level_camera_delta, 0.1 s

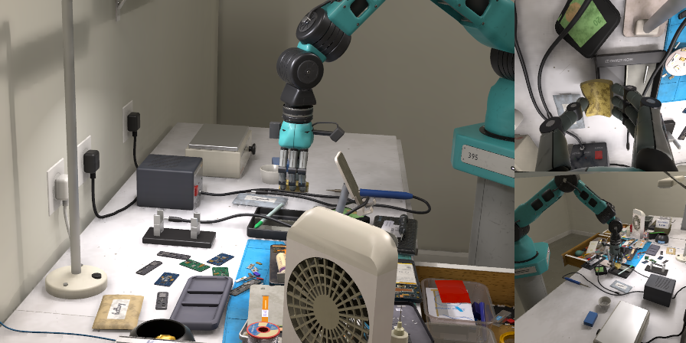R 92 525 1607, 0 100 0, -19 0 -98, 31, tips 0 -24 122, 19 22 123, 0 22 124, -19 22 123. Camera 1369, 1 30 95, 100 -3 0

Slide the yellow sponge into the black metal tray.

R500506495502500499498t500501500i500500500m500499500
